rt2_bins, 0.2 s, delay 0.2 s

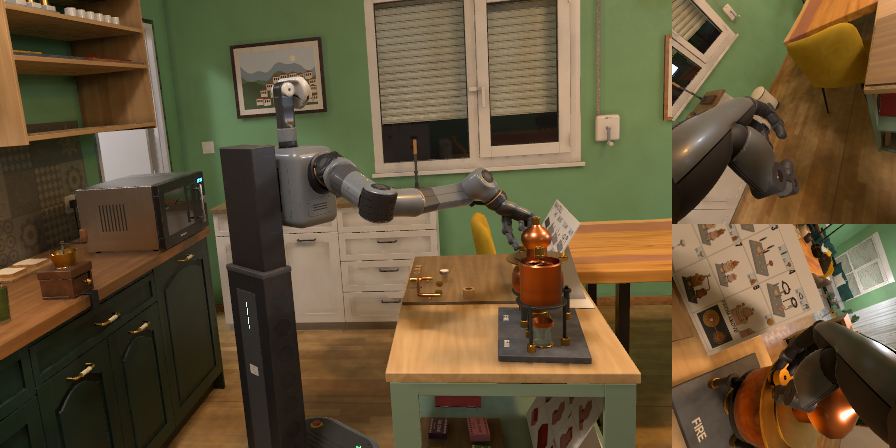R 380 -645 1004, -14 -29 -95, 89 -45 0, 21, tips 13 27 123, 25 63 124, 6 65 125, -14 43 57. L 521 351 1056, 0 0 -100, -100 9 0, 17, tips 17 -23 108, 26 -69 109, 6 -44 75, -13 -40 67. Base. Camera -1165 -1654 1464, 63 75 -20, 75 -65 -8

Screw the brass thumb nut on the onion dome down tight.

0 128 128 128 128 128 128 172 129 129 128 128 129 128 128 126 128 128 127 131 128 128 128 128 128 128 210 128 128 128 128 128 128 128 128 128 128 128 128 128 128 128
